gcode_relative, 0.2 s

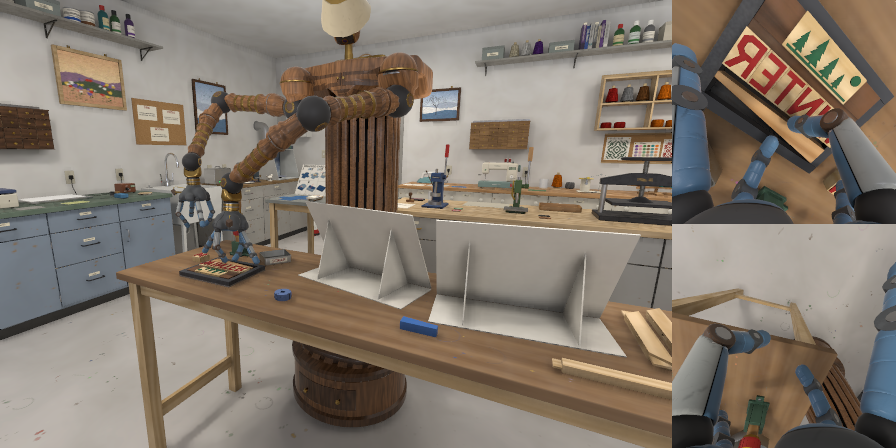R 392 -611 907, 0 1 -100, -86 51 0, 58, tips 0 -39 179, 147 0 157, 0 39 179, -146 0 157. L 567 -238 841, 13 1 -99, 99 -5 13, 26, tips 0 20 177, 137 0 166, 0 -25 179, -138 0 164. Base. Camera 1493 707 1236, -87 -46 -20, -47 88 0

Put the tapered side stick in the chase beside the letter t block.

T1 G91 G1 X0.0 Y0.0 Z0.0 A0.0 B0.0 C0.0 S58.2
T2 G91 G1 X0.0 Y0.0 Z0.0 A0.0 B0.0 C0.0 S39.6
T2 M100 (thumb) 0.0 3.7 0.9
T2 M100 (index) 3.2 0.0 -2.6
T2 M100 (ring) -4.3 0.0 -4.1
